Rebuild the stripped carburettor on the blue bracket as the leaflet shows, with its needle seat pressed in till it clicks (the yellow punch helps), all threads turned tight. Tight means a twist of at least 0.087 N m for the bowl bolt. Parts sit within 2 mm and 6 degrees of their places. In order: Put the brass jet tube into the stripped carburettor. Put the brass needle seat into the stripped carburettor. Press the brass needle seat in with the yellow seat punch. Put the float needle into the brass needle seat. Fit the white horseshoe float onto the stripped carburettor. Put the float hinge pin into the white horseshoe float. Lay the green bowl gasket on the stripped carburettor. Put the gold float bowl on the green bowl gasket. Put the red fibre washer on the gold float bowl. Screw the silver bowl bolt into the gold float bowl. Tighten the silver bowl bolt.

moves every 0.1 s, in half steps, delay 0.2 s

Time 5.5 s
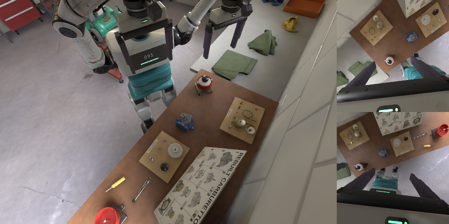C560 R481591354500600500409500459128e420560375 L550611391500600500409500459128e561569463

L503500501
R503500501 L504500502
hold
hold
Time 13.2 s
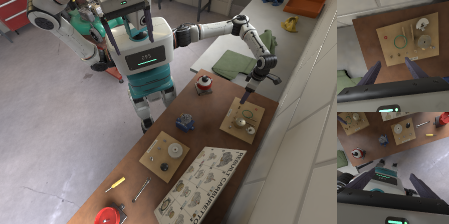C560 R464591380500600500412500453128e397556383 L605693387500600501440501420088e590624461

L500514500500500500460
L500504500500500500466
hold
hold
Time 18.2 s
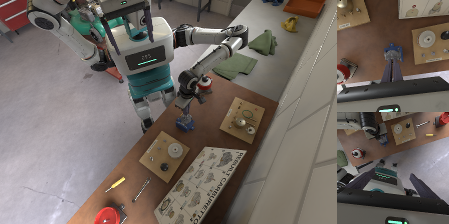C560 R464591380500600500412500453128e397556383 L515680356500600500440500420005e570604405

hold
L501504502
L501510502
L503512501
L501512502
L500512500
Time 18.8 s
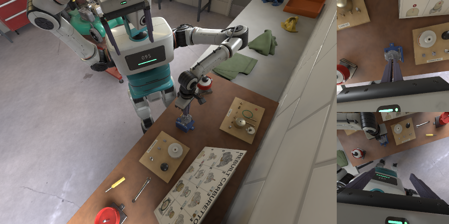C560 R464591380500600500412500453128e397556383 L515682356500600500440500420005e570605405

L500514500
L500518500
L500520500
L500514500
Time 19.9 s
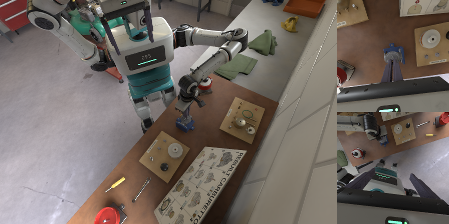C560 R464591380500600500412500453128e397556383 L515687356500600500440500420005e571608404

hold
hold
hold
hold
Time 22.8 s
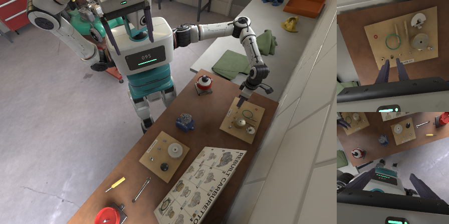C560 R464591380500600500412500453128e397556383 L599702381499600500440500420025e591624455

hold
hold
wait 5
L499508498
L499516498
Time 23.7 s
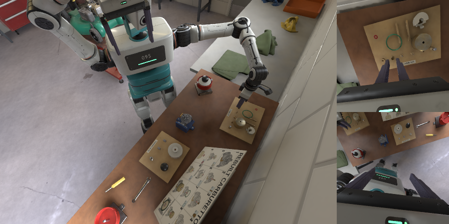C560 R464591380500600500412500453128e397556383 L599704382500600500440500420025e591624455

L500518500
L500516500
hold
hold
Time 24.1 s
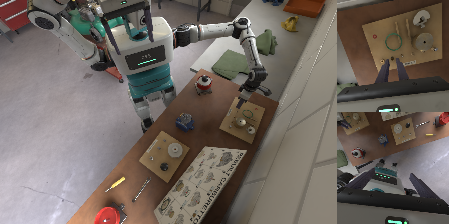C560 R464591380500600500412500453128e397556383 L599706381500600501440500420025e591625454

L502500499500500500497
hold
L500500500500500500497
L498500501500500500497
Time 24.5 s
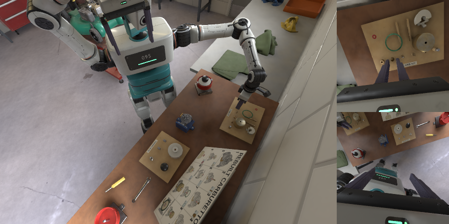C560 R464591380500600500412500453128e397556383 L599707381500600500440500420025e591625454

L500500500500500500497
hold
L500500500500500500497
L500500500500500500497
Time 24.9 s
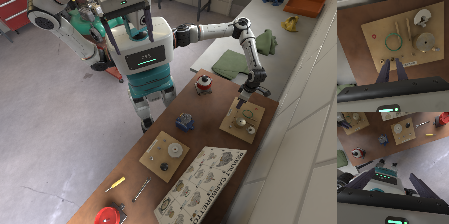C560 R464591380500600500412500453128e397556383 L599707381500600500440500420022e591625454

hold
L500500500500500500497
hold
L500500500500500500497
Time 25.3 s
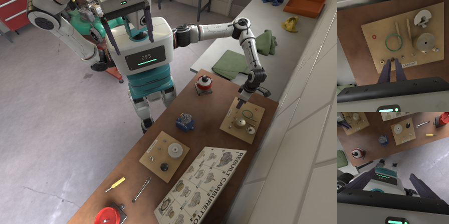C560 R464591380500600500412500453128e397556383 L599707381500600500440500420016e591625454

hold
L500500500500500500497
hold
hold
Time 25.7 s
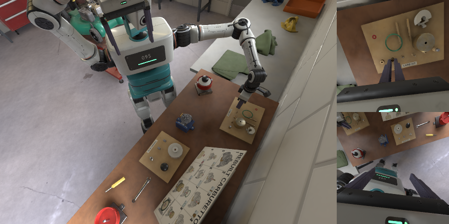C560 R464591380500600500412500453128e397556383 L599707381500600500440500420010e591625454

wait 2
L497488499
L490476499
L465470490
L436470484
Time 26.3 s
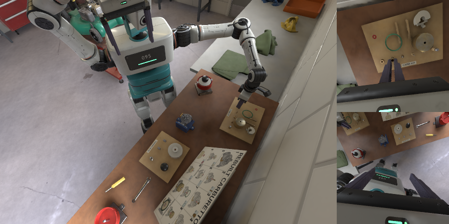C560 R464591380500600500412500453128e397556383 L599706381500600500440500420009e591625454

L416472479e499482482
L408474476
L405476474
L403476475
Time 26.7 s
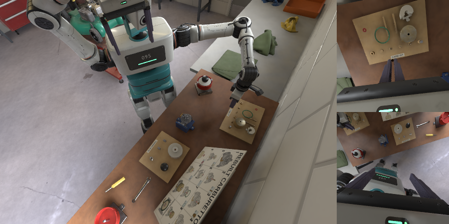C560 R464591380500600500412500453128e397556383 L584699377501600500440500420009e591622452

L404476477
L404476477e490472450
L404474477
L405472474
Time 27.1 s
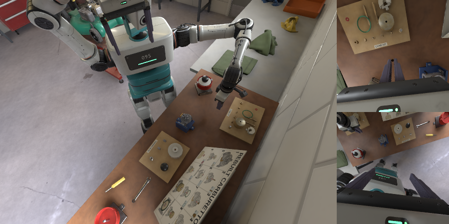C560 R464591380500600500412500453128e397556383 L562694372501600500440501420009e590619443

L405474474
L404476477
L407476477e467472434
L411478477e463474436
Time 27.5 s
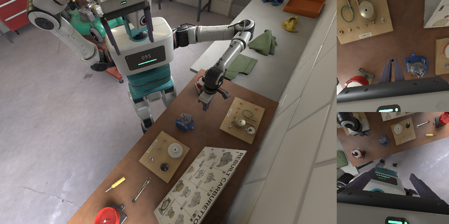C560 R464591380500600500412500453128e397556383 L541688366501600501440501420009e585612428

L426482480e465478446
L445490485
L470502492
L490512499
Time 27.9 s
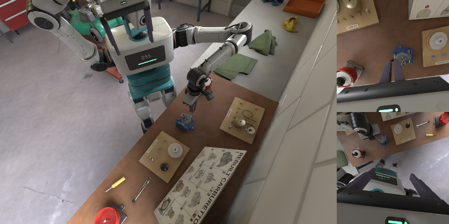C560 R464591380500600500412500453128e397556383 L523683362501600501440501420009e577607414

L500512500
hold
L500500500
hold
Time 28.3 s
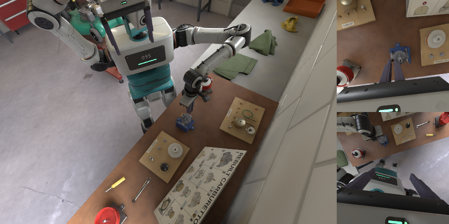C560 R464591380500600500412500453128e397556383 L520685361500600501440501420009e575607411

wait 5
L489500497
L478502494
L470502492
L466502489
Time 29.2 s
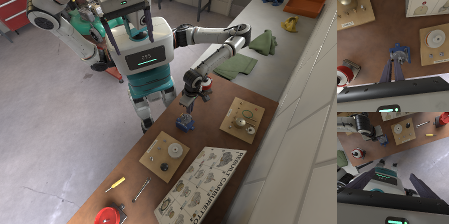C560 R464591380500600500412500453128e397556383 L520685361500600500440500420009e575607410

L472500491
L478502494
L487512498
L497522499
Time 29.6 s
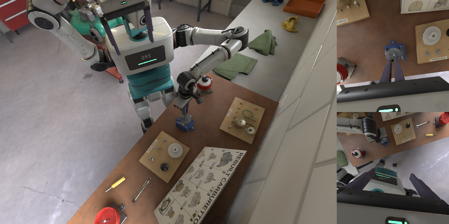C560 R464591380500600500412500453128e397556383 L513685359500600501440501420009e571606405

L500522500
L500516500
L500510500
hold
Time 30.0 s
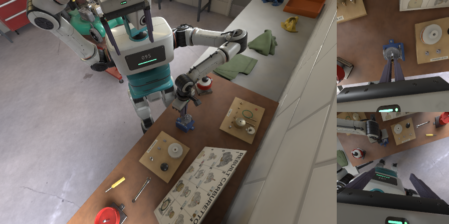C560 R464591380500600500412500453128e397556383 L511689359500600501440501420009e570608403

hold
L500500500500496500500
L500500500500492500500
hold
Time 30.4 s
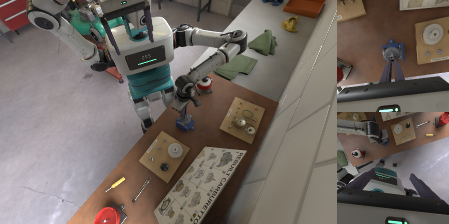C560 R464591380500600500412500453128e397556383 L511690359500600500440500420009e570609403

hold
L500500500500500500506
hold
hold
hold
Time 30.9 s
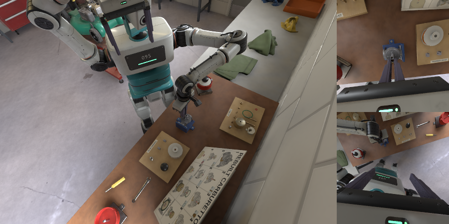C560 R464591380500600500412500453128e397556383 L511690359500600500443500418009e570609403

hold
hold
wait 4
L500488500
L503476501
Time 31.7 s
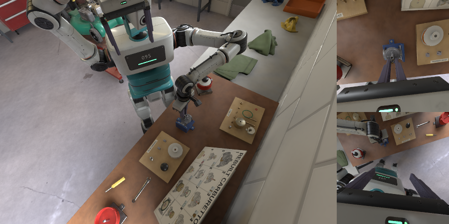C560 R464591380500600500412500453128e397556383 L511690359500600500443500418015e570609403

L520474503e512484521
L541480507
L567490512
L590496516500502500500
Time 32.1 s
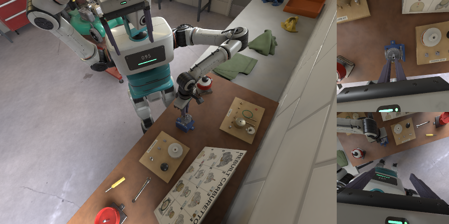C560 R464591380500600500412500453128e397556383 L514686359500600500443500418015e571607405

L599500517
L599502517e536512567
L599506517
L597508516
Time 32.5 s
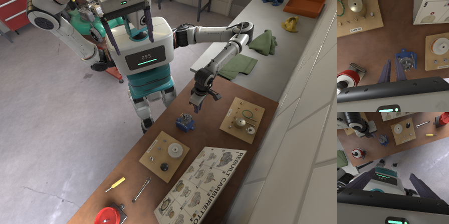C560 R464591380500600500412500453128e397556383 L534685363499600500442500418015e580609419

L598510518501502497500
L599508517
L599508517500502500500e514514552
L599506517
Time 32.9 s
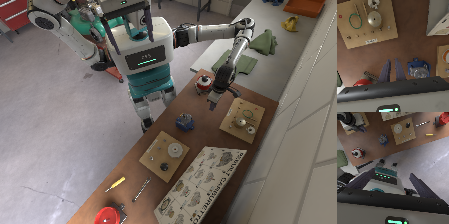C560 R464591380500600500412500453128e397556383 L556687366500600500442500419015e587614433

L597506516
L595510517501502497500
L590512516
L579512513
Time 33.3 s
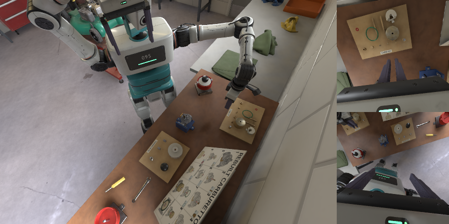C560 R464591380500600500412500453128e397556383 L578688370499600500441499419015e589617444

L553510509
L531508505
L514504501
hold
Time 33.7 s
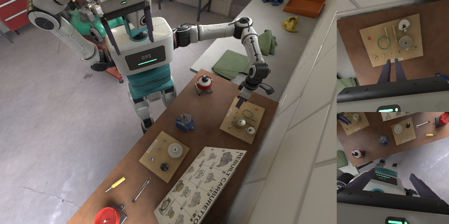C560 R464591380500600500412500453128e397556383 L593691373500600500440500420015e590620448

hold
L500500500
R499502498500500500460
R494510485500504500460
R487522466500508500460
